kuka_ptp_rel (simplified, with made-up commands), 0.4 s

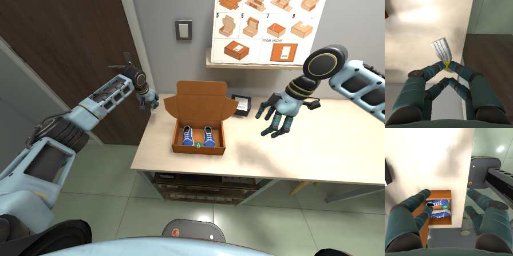R joints 89 60 -74 105 100 -97 -133, 461 -229 230, 0 17 -99, -100 0 0, 66, tips 19 -41 131, 19 41 131, -19 41 131, -19 -40 131. L joints 69 36 -60 66 57 -77 -63, 670 277 118, 38 1 -93, -3 100 0, 2, tips 18 6 131, 19 -12 132, -19 -5 132, -19 6 131. Torso joints 679. Base. Camera 132 6 575, 64 6 -76, 9 -100 0

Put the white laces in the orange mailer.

R: GRIP(65.6)
L: PTP_REL {A1 0.84, A2 -2.26, A3 -0.21, A4 -2.75, A5 -0.11, A6 0.17, A7 -1.20}
L: GRIP(0.0)
SET_base({forward -0.5, left -3.7, turn_left 1.09})
